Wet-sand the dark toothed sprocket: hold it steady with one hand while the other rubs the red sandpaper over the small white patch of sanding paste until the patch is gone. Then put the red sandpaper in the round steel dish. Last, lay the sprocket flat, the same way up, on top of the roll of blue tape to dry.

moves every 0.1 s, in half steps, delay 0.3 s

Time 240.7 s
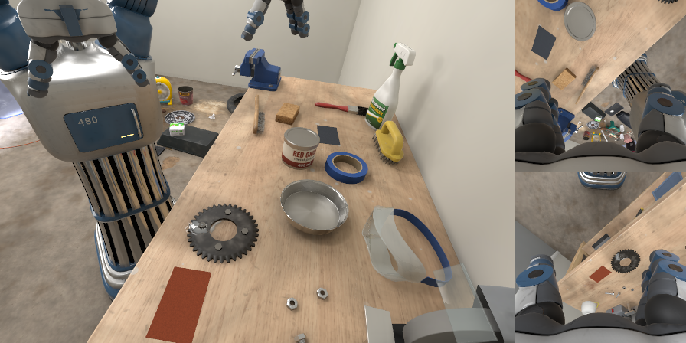C541 R437542349500600500584500554115t500428616i515570617m485570617e368463373 L512532408500600500416500446114t500572616i515429617m485429617e456455457

hold
R500502500 L500504500
R500512500e500514500 L500514500e500514500
R500528500e500528500 L498526501e498528501
R498540501e500538500 L498538501e500538500
R498546501e502542499 L500546500e502540499
R500546500e502542499 L500546500e502542499
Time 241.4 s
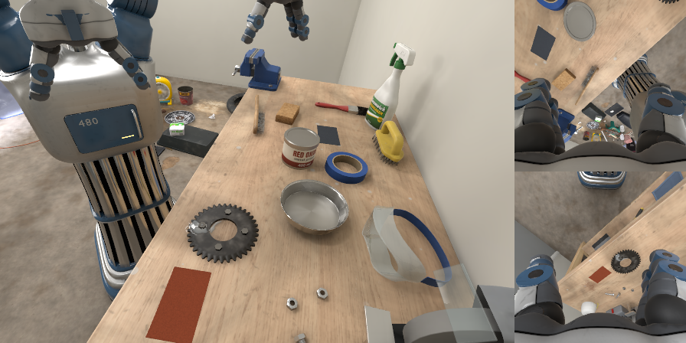C541 R437544349500600500584500554115t500428616i515570617m485570617e368464373 L512533408500600500416500446114t500572616i515429617m485429617e456457457

R500544500e502542499 L500544500e500540500
R498538501e500540500 L498538501e500540500
R498540501e500540500 L498538501e500540500
R500540503e500540500 L500538500e500540500
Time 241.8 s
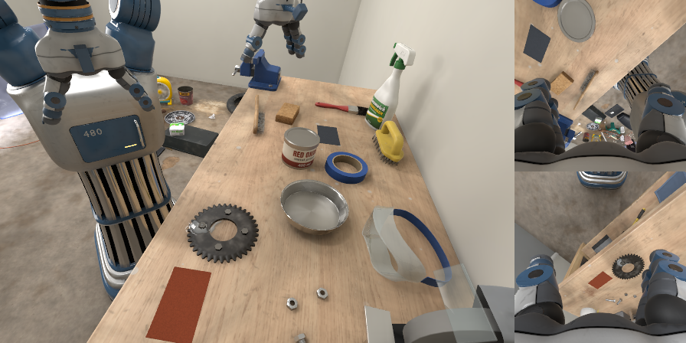C541 R437555349500600500584500554115t500428616i515570617m485570617e368473373 L512544408500600500416500446114t500572616i515429617m485429617e456465457

R500538500e500540500 L500540500e500540500
R500536500e500540500 L501538502e500540500
R500536500e500540500 L498538501e498540501
R498538501e500540500 L498538501e498540501
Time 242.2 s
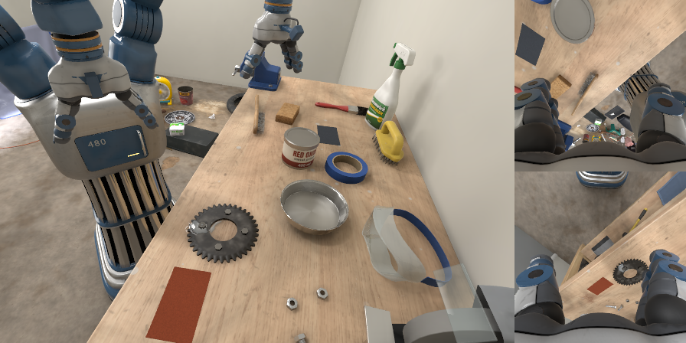C541 R437564349500600500584500554115t500428616i515570617m485570617e368482372 L512553408500600500416500446114t500572616i515429617m485429617e456474457

R498540501e500540500 L500540500e500540500
R500536500e498538501 L500534500e500540500
R500526500e497536503 L500524500e497536503
L498510501e497520503
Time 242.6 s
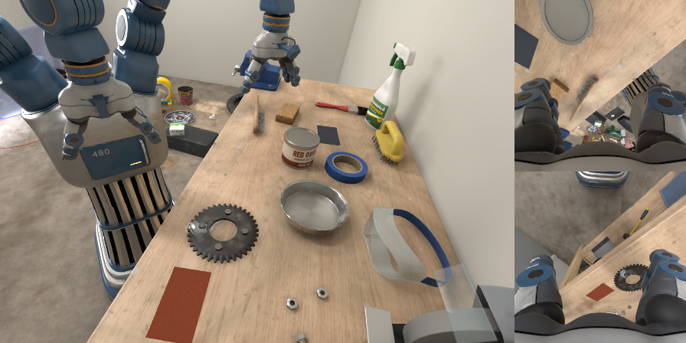C541 R437573349500600500584500554115t500428616i515570617m485570617e368491373 L512562408500600500416500446114t500572616i515429617m485429617e456483457

hold
hold
hold
R500502500
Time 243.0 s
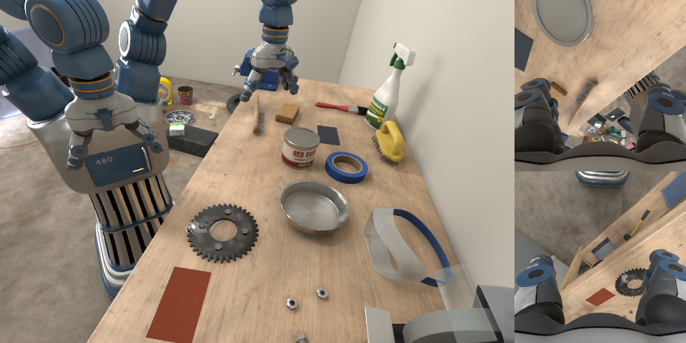C541 R437577349500600500584500554115t500428616i515570617m485570617e367498373 L512567408500600500416500446114t500572616i515429617m485429617e456491457

hold
Rt500507503i500495502m500495502
Rt500532509i499485506m500485506
Rt500557504i498469508m500469508
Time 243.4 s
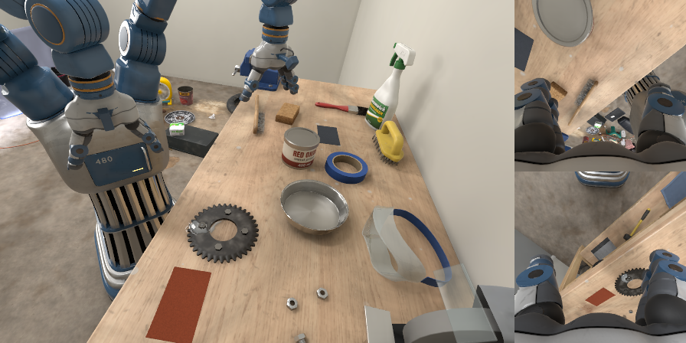C541 R437577349500600500584500554115t500428616i515570617m485570617e368498373 L512567408500600500416500446114t500572616i515429617m485429617e456490457

Rt500574489i497460506m500460506
hold
hold
hold
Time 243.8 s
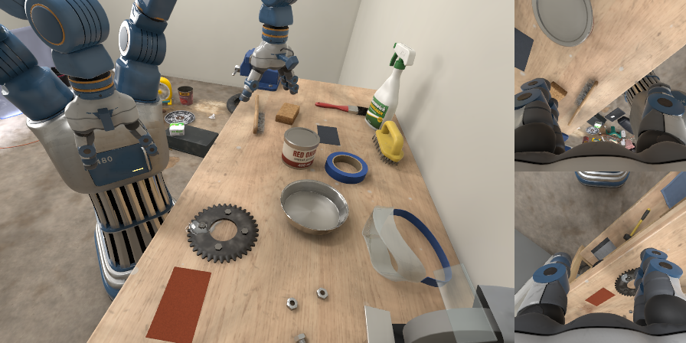C541 R437577349500600500584500554072t500461624i514555623m485555623e368498373 L512567408500600500416500446114t500572616i515429617m485429617e456490457

Rt500507495i500491499m500491499
Rt500505496
Ri500496499 Lt500491504i500505502m500505502
Lt500471509i499514505m500514505
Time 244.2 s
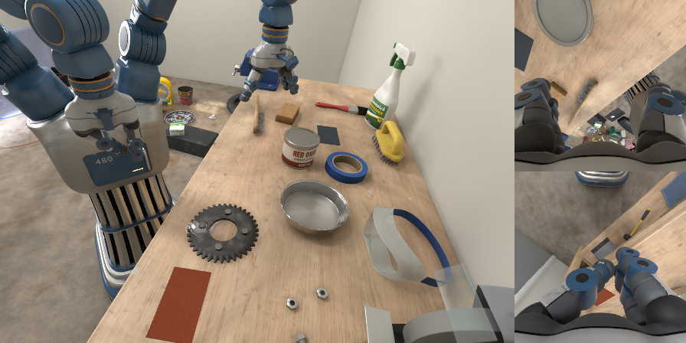C541 R437577349500600500584500554000t500507609i512529625m485529625e368498373 L512567408500600500416500446114t500572616i515429617m485429617e456490457

Ri500496499 Lt500446505i498530508m500530508
Ri500495499 Lt500429491i497538506m500538506
Ri499500500 Lt500439483i498537503m499537503
Ri500501500
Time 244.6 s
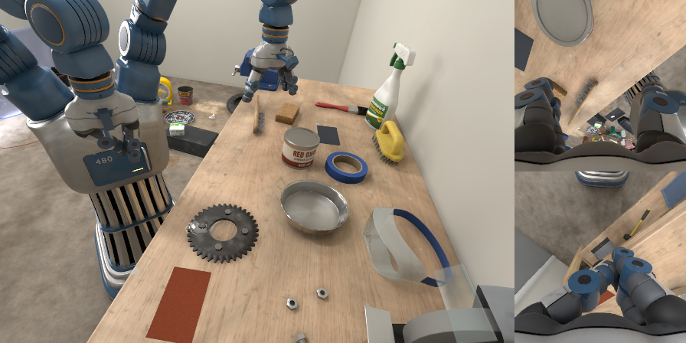C541 R437577349500600500584500554000t500510607i512524624m485524625e368498373 L512567408500600500416500446101t500559621i515435620m485435620e456490457

Rt500501499
Ri500497499 Li499507499m500507499
R500500500i499500500 Lt500495496i499504499m500504499
R505500488500508497500t500502498i499496499 L497500497500510500500t500498499
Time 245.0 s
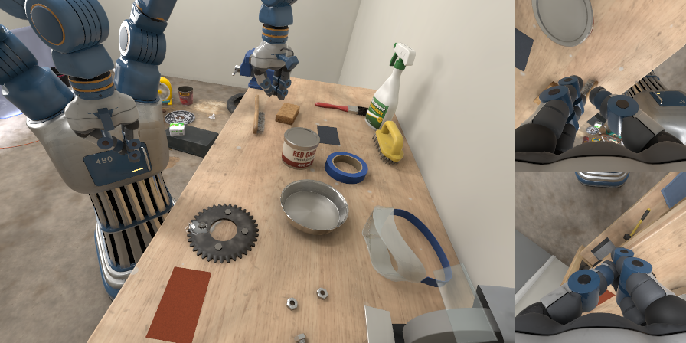C541 R437577349500600500584500554000t500510607i513523624m485524625e368498373 L512567408500600500416500446002t500495610i513471625m484471625e456490457

R515502471501516492500i499501500 L494502492499524498500t500498499i500501500
R527504448501528486500 L488504486499540498500
R537506429502540480500t500501499i500502500 L485504482499554498500i500501500
R546508414502550477500i500497499 L482506479497562497500i500501500
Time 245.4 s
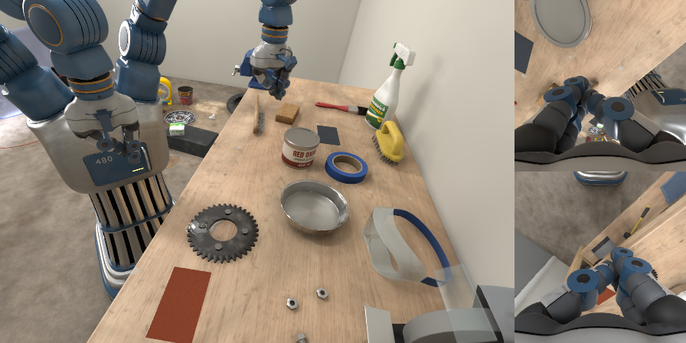C541 R438577347502600500586498551000t500510607i513522624m485524625e368498372 L511567408500600500413500451000t500490606i512476624m484476624e456490457

R552508406502556475500t500500499i500502500 L480506480497566497500
R552512406501558473500t500500499i500502500 L480506480497568497500
R550516413500558472500t500502498 L481506477497568497500
R546522424501548476500t500502498 L481504477497568497500i501500500
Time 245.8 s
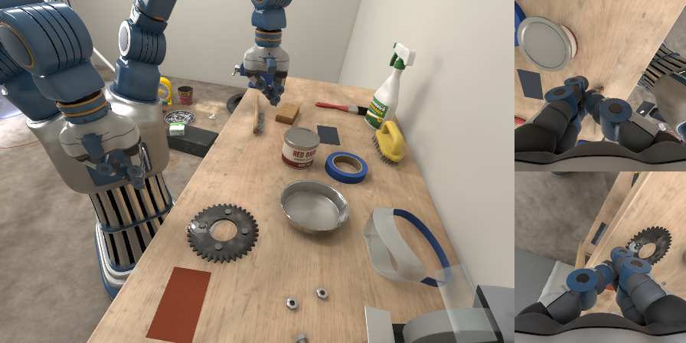C541 R445579333514599499596486526000t500509607i513523624m485524625e371504367 L508568404501600498401501485000t500489606i512475624m484477624e456490458

R542526435500536482500 L479506478497570497500i501500500
R542536444500526487500t500501499i500502500 L481506477497570497500i500500499
R542544451499520490500i500502500 L481506477499568498500i500501500
R540552458501518492500i500502500 L481506477499568498500
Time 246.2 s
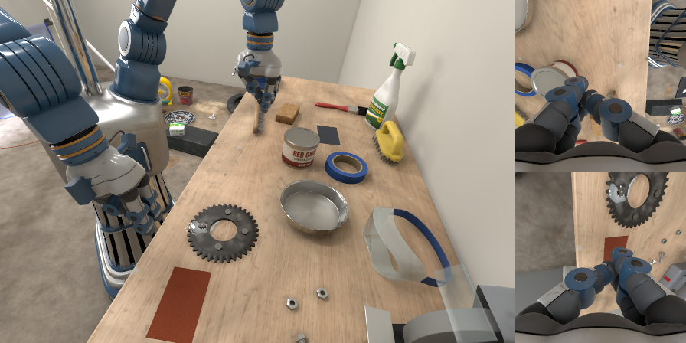C541 R456582314531595491594468485000t500509607i513522624m485524624e377514362 L504569399502600496407504536000t500489606i512475625m484477624e456490458

R538554465501516492500i500502500 L482506479497568497500
R531544474499512493500 L480506480497568497500
R521530482498508494500 L479506478497568497500i500502499
R511514488497506497500 L479506478497568497500i500503499
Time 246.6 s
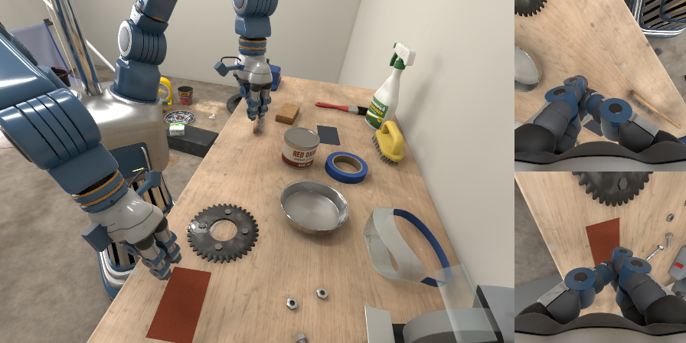C541 R466594301537592486586461468000t500509607i513523624m485524624e386529358 L499571393501600493444506582000t500489606i513474625m484477624e456491457

L479504478497568497500
R501500502500500500500 L482504479497566497500i499500500
R500500503 L485504482499560498500
L486504486499546498500
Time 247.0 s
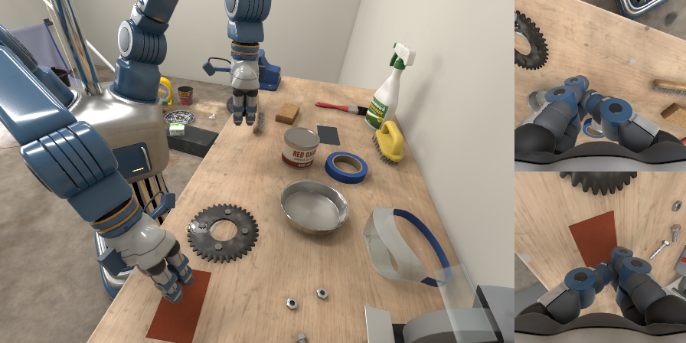C541 R470599298539591482583457463000t500509607i513523624m485524624e391540358 L495573388499600491493509599000t500489606i513476624m484477624e457492456

L491502489497532500500i500501500
R498498501 L495500494498518501500
Li500501500
hold
